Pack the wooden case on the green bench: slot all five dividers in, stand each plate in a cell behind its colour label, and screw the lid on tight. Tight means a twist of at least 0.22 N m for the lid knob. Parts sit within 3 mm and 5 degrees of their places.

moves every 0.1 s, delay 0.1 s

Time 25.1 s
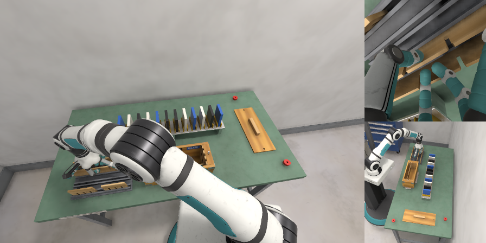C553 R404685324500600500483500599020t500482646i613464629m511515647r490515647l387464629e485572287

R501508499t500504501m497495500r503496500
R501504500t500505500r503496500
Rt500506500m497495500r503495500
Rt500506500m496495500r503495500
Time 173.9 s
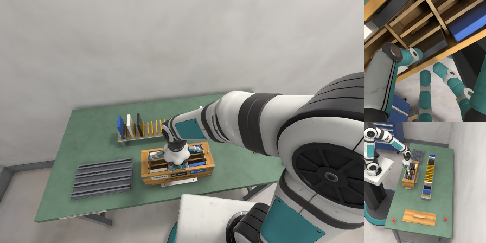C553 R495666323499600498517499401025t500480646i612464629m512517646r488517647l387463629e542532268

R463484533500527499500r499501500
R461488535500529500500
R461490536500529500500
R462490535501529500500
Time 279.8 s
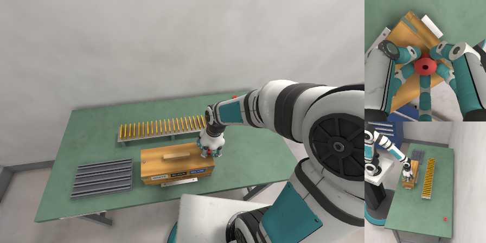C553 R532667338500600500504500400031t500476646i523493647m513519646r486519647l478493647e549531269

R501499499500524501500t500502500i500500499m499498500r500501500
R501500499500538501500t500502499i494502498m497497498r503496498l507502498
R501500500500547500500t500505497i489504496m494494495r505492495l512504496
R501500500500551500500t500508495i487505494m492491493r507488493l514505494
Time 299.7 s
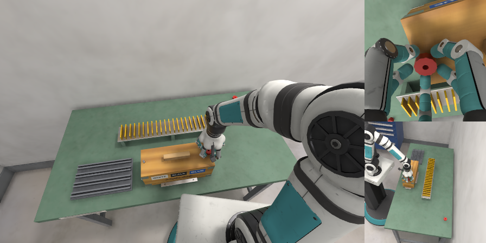C553 R532668338500600500441500580038t500473646i525492647m516522646r484522647l474491647e549532270

R501500500500448500500
R501499499500448500500
R501499499500448500500
R501499499501448500500
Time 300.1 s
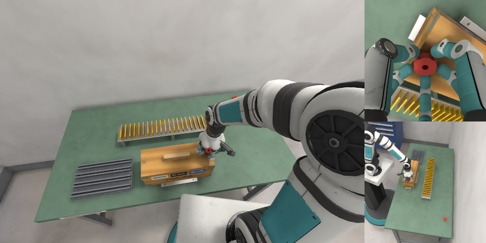C553 R532668338500600500401500514038t500473646i525492647m516522646r484522647l474491647e549532270

R501499499501448500500
R501499499500448500500
R501500499500448500500
R501500500500448500500
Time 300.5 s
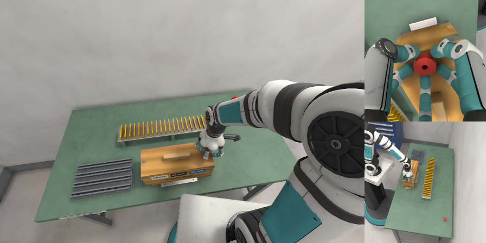C553 R532668338500600500420500440038t500473646i525492647m516522646r484522647l474491647e549532270

R501499499500448500500r500499500l501500500
R501499499500453500500t500504500i496501500m498497500r502496500l504501500
R501499499500462500500i496502500m498496500r503496500l505502500
R501499500500476500500t500505500i495502500m498496500r503496500l505502500
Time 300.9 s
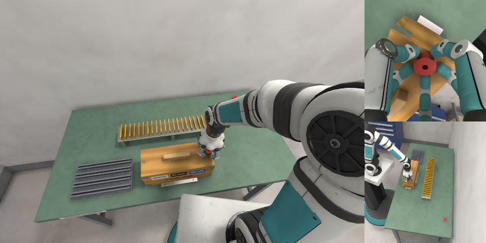C553 R532668338500600500484500401037t500474646i525492647m515521646r484521647l475491647e549532270

R501499500500490500500t500501500i495502500m497496500r503496500l505502500
R501500499501508500500t500499500i495502500m500500499r501499500l501500500
R501500499501525500500t500502499i497501498m498497498r503497498l504502498
R501500499500539501500t500506497i493502496m495494496r505493496l508503496
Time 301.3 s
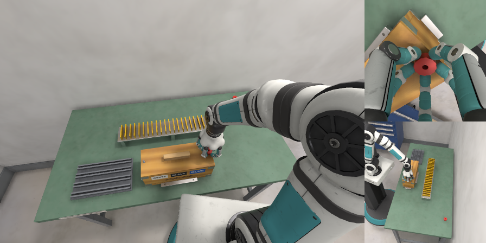C553 R532668338500600500500500400031t500476647i521493647m514519647r487518648l478493648e549532270

R501500499500548501500t500509496i490504494m493491495r507490494l512504494
R501499499500551500500t500507497i491504495m494492496r505491495l510503495
R501499499500552500500t500507497i490504495m493492495r506490495l511503495
R501499499500553500500t500508497i489505494m492490495r507489494l512503494
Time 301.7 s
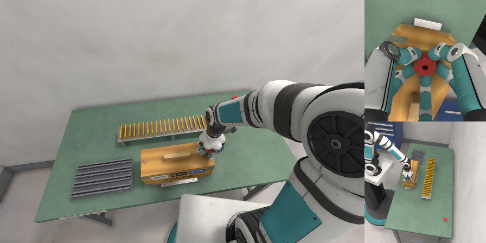C553 R532668338500600500438500421029t500478646i520493646m514518646r488518647l479493647e549532270

R501499499500553500500
R501499500500552500500m492490494
R501499500500552500500t500508496i489504494
R501499500500552500500
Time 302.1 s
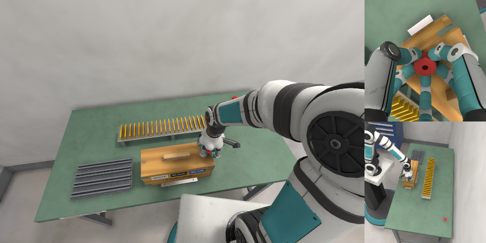C553 R532668338500600500401500489028t500478646i520493646m514518646r488518647l479493647e549532270

R501499500500552500500
R501499499500553501500
R501499499500553501500
R501499499500552500500
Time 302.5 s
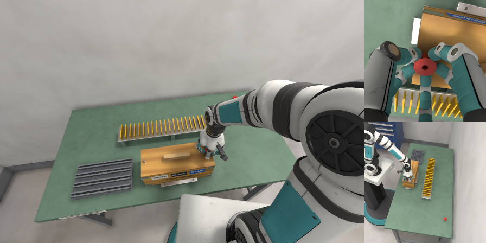C553 R532668338500600500417500555028t500478646i520493646m513518646r488518647l479493646e549532270

R501499500500552500500
R501499499500552500500
R501499499500553500500
R501499499500553500500
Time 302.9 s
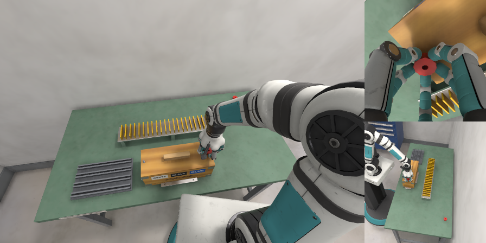C553 R532668338500600500491500600028t500478646i520493646m514518646r488518647l479493646e549532270

R501499499500552500500
R501499499500552500500
R501499499500552500500
R501499499500553500500i490505495r506489494
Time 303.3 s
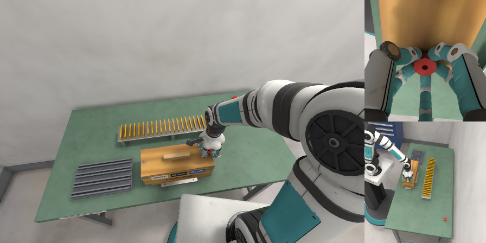C553 R532668338500600500564500576028t500478646i520493646m514518646r488518647l479493646e549532270

R501499499500553500500t500506497i493505496m493493495r503491495l508502496
R501499499501547500500t500507497i492507496m491493495r502489495l510500496
R501499499501540500500t500508496i493510495m490493495r501486494l512497495
R501499499500526500500i493513495m489494495r499485494l514495494
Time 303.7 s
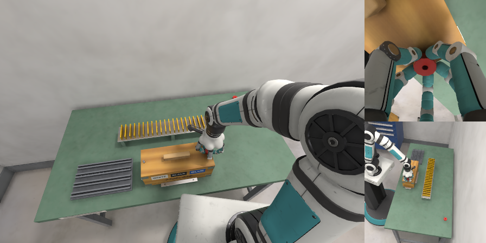C553 R532668338500600500599500511028t500478646i518489646m515515645r492520646l478497646e549532270

R501499499500511500500t500508496i493514495r498484494l514494494
Ri494514495m489495495r497483494l514493494
Rl514492494
Ri493509496m492494496r501487495l512497495
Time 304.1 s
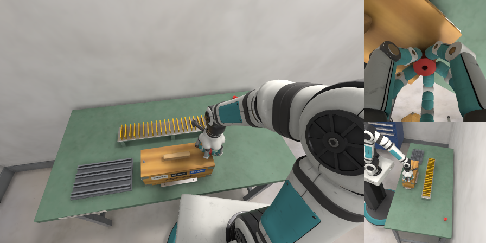C553 R532668338500600500599500489027t500478646i518489646m515515645r492520646l478497646e549532270

Rt500503498i497504498m495498498r500494498l506498498
Rt500499500i501500500m500501500r500501500l500501500
Rl499500500
Rt500499500m500501500r499500500
Rt500499500i501501500r498500500l499499500
Rt500498500i502500500m501502500r497501500l498499500
Rt500496500i507500500m502505500r494504500l495497500
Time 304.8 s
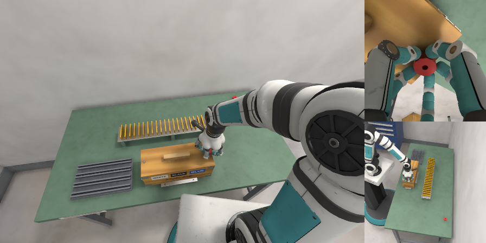C553 R532668338500600500599500488031t500476646i520488646m516516646r492522646l476497646e549532270

Rt500496500i508501500m502506500r493503500l496496500
Ri506502500m501505500r494501500l497496500
Ri503502500l499497500
Rt500499500i501502500r498499500l500498500
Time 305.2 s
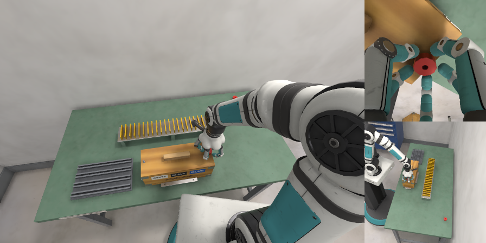C553 R532668338500600500599500488041t500472646i527489646m518522646r485524646l473493646e549532270

hold
Rm500501501
hold
Rr499500500l500499500
R501495499m499500500
R501490499
R501482499
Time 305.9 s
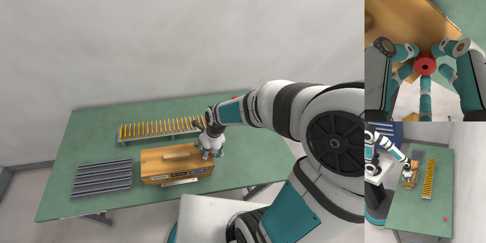C553 R532668338500600500599500488042t500471646i527491646m518524647r483524646l473491646e549531270

R501474499
R501475500
R501482499
R500490499
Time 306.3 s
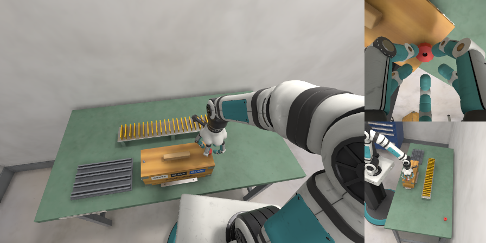C553 R532658338500600501599500488042t500471646i527491646m517524647r483524646l473491646e551530262

hold
hold
hold
B505501500
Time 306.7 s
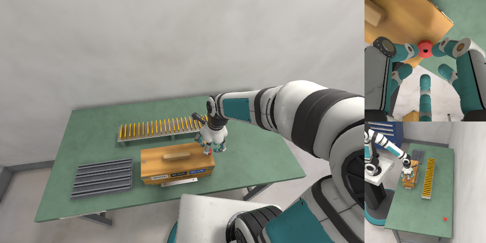C553 R532656338500600500599500488042t500471646i527491646m517524647r483524646l473491646e551530260

B515502500
B528503500
B538504500
B543505500
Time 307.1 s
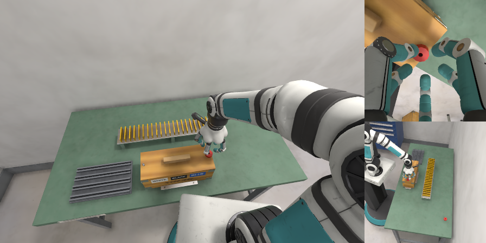C552 R532656339500600501599500488042t500471646i527491646m517524647r483524646l473491646e551530262

B542505500
R501499499 B536504500
B525503500
B512501500
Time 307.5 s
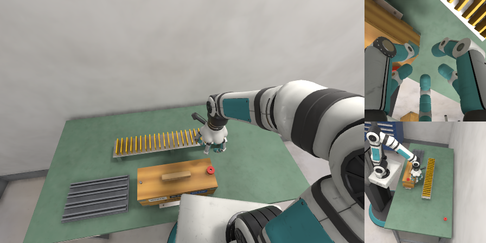C553 R532656338500600500599500488042t500471646i527491646m517524647r483524646l473491646e551530260

hold
hold
hold
hold
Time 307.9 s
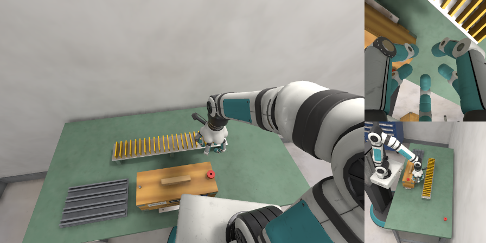C553 R532656338500600500599500488042t500471646i527491646m517524647r483524646l473491646e551530260

hold
hold
hold
R504501504500494500500
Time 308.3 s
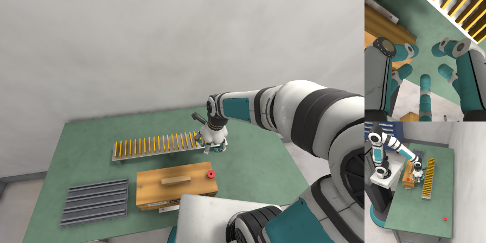C553 R532656338500600500599500488042t500471646i527491646m517524647r483524646l473491646e551530261

R509503510500486500500
R514506518500477500500
R517509524500469500500
R519509527500466500500
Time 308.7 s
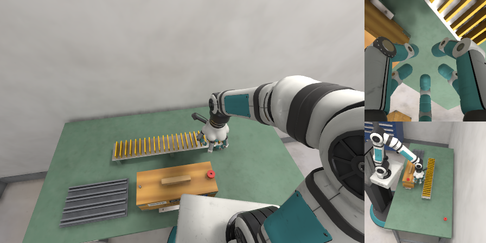C553 R535658343500600500600500508042t500471646i527491646m517524647r483524646l473491646e550531266

R519509527500465500500
R519509526500465500500
R519509526501465500500
R520509527501465500500
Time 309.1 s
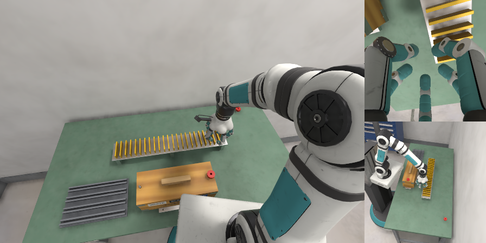C553 R543662355500600499582500557042t500471646i527491646m517524647r483524646l473491646e550533278

R519509527500465500500
R519509526500465500500
R519509526501465500500
R519509526501465500500
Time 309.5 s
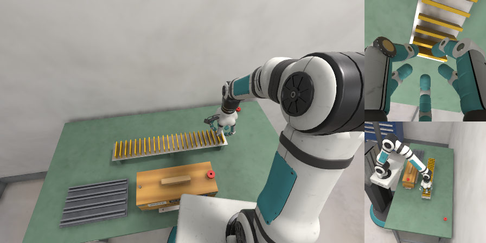C553 R551667367500600499542501591042t500471646i527491646m517524647r483524646l473491646e552538290

R519508526501465500500
R519508526501465500500
R519509526501465499500
R519509526500465499500
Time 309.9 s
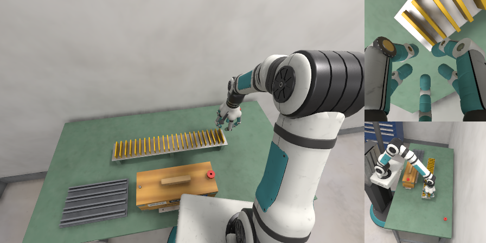C553 R558671379499600500490500599042t500471646i527491646m517524647r483524646l473491646e555543301

R519509526500465500500
R519509526501465500500
R519509526501465500500
R519509526501465500500
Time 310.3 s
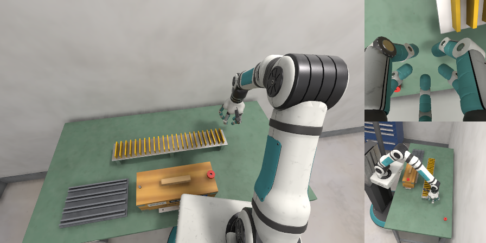C553 R566675391500600500441500580042t500471646i527491646m517524647r483524646l473491646e558551311

R518509526500465500500
R518509526500465500500
R519509526501465500500
R519509526501465500500
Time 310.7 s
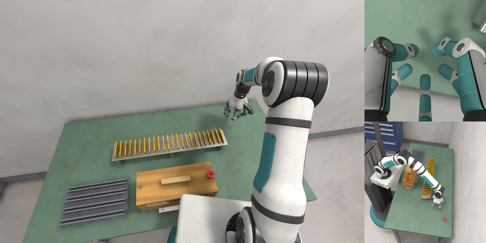C553 R574680403500600499408500539042t500471646i527491646m517524647r483524646l473491646e562560320

R519508526501465500500
R518509527501465500500
R518509526501465500500
R519509526501465500500
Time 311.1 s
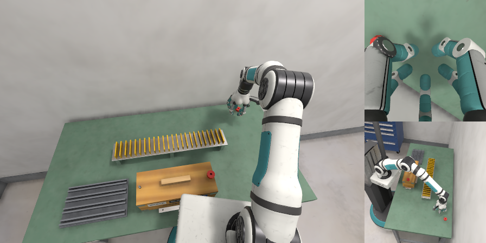C553 R582684415500600499401500487042t500471646i527491646m517524647r483524646l473491646e566572328

R519509526501466500500
R518509526501466500500
R518508525501467500500
R514506519501473500500
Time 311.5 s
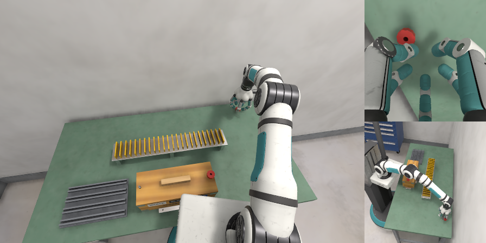C553 R590688427499600500421499439042t500471646i527491646m517524647r483524646l473491646e570587335

R510504512501482500500
R505501506501491499500
R501500501
hold
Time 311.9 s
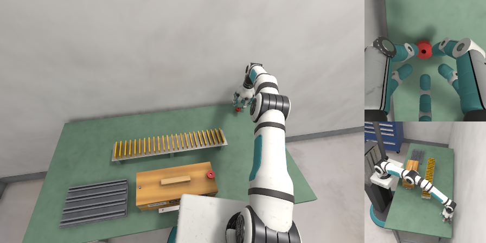C553 R594691434500600500442500418042t500471646i527491646m517524647r483524646l473491646e572599338

hold
hold
hold
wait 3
R500508499
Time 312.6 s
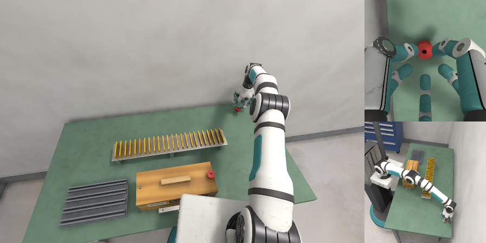C553 R594691434500600500442500418042t500471646i527491646m517524647r483524646l473491646e572599338

R499518500
R499524499
R500522499m499498500r500499500l501501500
R501515499t500504500i496502500m497496500r502497500l504502500
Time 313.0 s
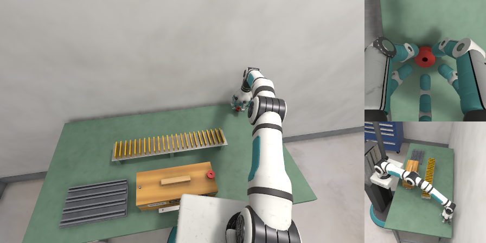C553 R594697434500600500442500418042t500471646i527491646m517524647r483524646l473491646e572603339

R500506499m497496500
Rm497496499r503497500l504501500
Rt500504500i496501500m497496499r503497500l504501500
Ri496501500m497496500r503497500l504501500
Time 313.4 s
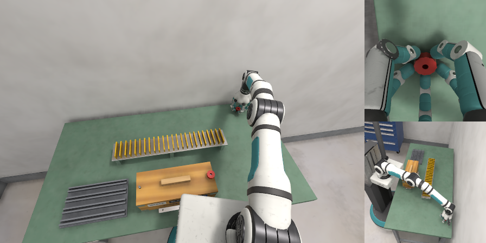C553 R594702434500600500442500418035t500475646i524492646m514520647r485521646l476493646e572606340

Rt500504500i496501500m499499500r502496500l504501500
Rt500499500i496501500m501501500r501498500l501500500
Rt500503499i496501498m497496498r502497498l504501498
Rt500506497i492502496m494491496r505493496l509503496
Rt500509496i489504494m492488494r507490494l512504494
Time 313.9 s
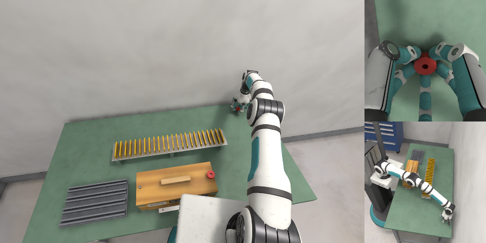C553 R594702434500600500442500418030t500476647i521493647m513518647r487519647l479493647e572606340

R501498499l512504494
R501490499m493490494
R500480498
R497466495500499501500
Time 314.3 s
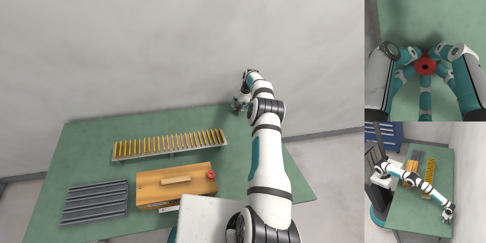C553 R594699434500600500442500418028t500477646i520493646m512517646r487518646l480493646e572606339

R493458492499498501500
R484463484500495500500
R475475474500492500500
R469482467500490500500
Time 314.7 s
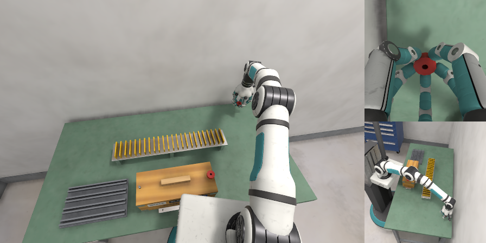C553 R588684429500600500447500415028t500477646i520493646m512517646r487518646l480493646e570590336

R465487464500489500500
R463490462499488500500
R462492462499488500500
R463492462499488500500
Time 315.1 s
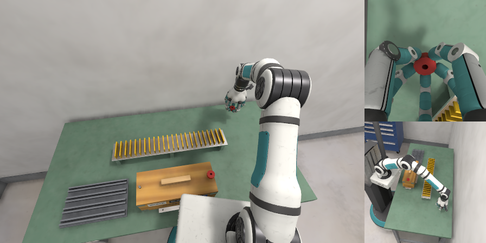C553 R573679414500600500462500407028t500477646i520493646m512517646r487518646l480493646e563568326

R463491462500488501500
R463490462500488501500
R463491461499489500500
R463491462499489500500
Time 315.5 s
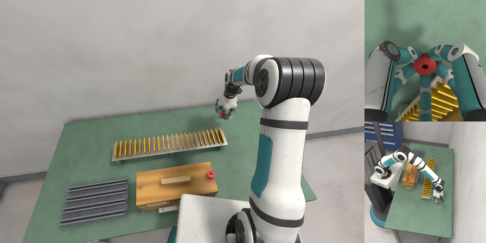C553 R557676397500600501480501402028t500477646i520493646m512517646r487518646l480493646e555555315

R463491462500488500500
R463491462500488500500
R463491462499489500500
R463491462499489500500
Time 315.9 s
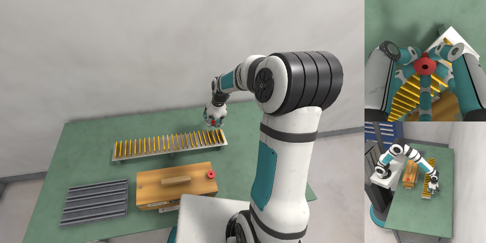C553 R542673383501600501495501400028t500477646i520493646m512517646r487518646l480493646e548545304

R463491462500489500500
R463491462500489500500
R463491462499488500500
R463491462499488501500
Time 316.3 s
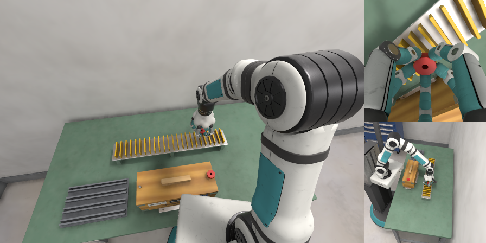C553 R524669364502600501514501401028t500477646i520493646m512517646r487518646l480493646e543539291

R463491462499488501500
R464491462499488501500
R464491463499488501500
R464491463499488502500
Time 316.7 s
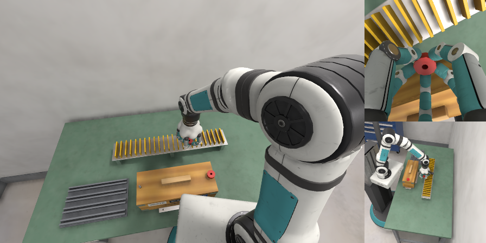C553 R508665348501600501532500405028t500477646i520493646m512517646r487518646l480493646e541535280

R464491462499488502500
R464491462499488501500t500508496m494490494r505491495
R463491462499488501500
R462491463500488501500
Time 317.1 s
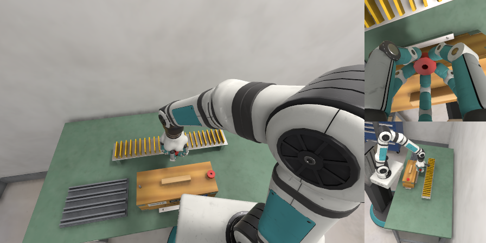C553 R492662331500600500549500413028t500477646i520493646m512517646r487518646l480493646e540533271

R462491463500488501500
R463491463499489500500
R463490463499489500500
R462491463499488501500
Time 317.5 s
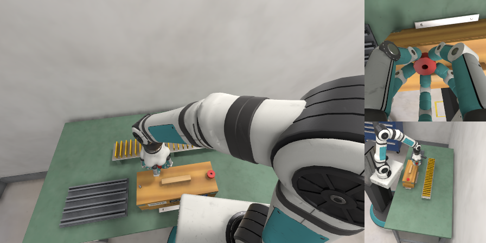C553 R476658315501600501564500423028t500477646i520493646m512517646r487518646l480493646e539532266

R463491463499488501500
R469493469499491501500
R477494478499493501500
R488496488
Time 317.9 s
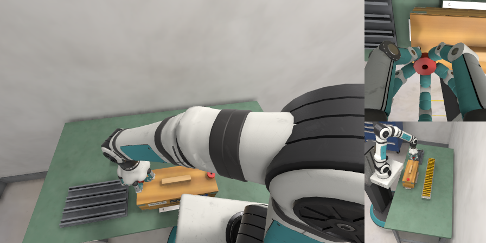C553 R461655300500600501575500434028t500477646i520493646m512517646r487518646l480493646e536532264

R496498496
hold
hold
hold
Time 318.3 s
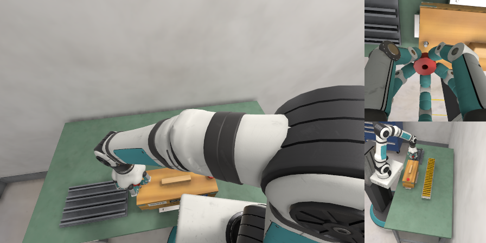C553 R459655298500600500577500436028t500477646i520493646m512517646r487518646l480493646e535532263

hold
hold
R502499501
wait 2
R501500500
hold
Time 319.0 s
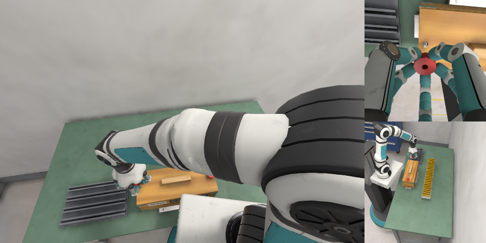C553 R459655298500600500577500436028t500477646i520493646m512517646r487518646l480493646e535532263

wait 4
Ri490505494m495490494l512503493
R501500500
R501505500
R501510500501499500500
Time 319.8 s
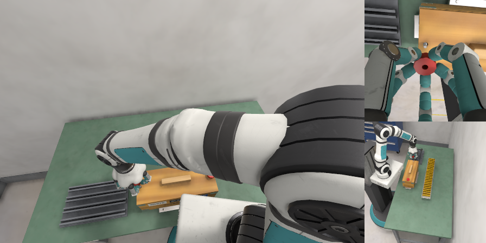C553 R459655298500600500577500436028t500477646i520493646m512517646r487518646l480493646e535532264

R501511501
R501511501
R501512500
R501511500
